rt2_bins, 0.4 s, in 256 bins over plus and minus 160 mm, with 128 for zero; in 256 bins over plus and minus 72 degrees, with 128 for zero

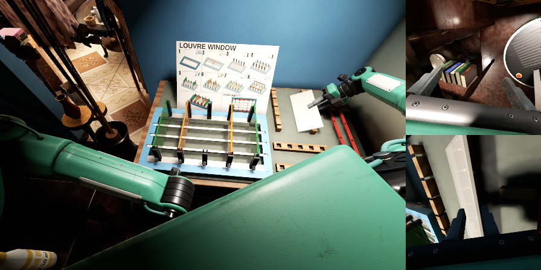R 469 -735 55, 28 50 -82, -40 -72 -58, 28. L 298 65 90, 16 46 -87, -66 -61 -44, 110. Base. Head -24 56. Camera 120 -33 712, 52 -22 -83, -40 -92 0

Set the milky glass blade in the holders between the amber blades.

0 132 136 139 128 128 128 255 128 128 128 128 128 128 0 128 128 128 128 128
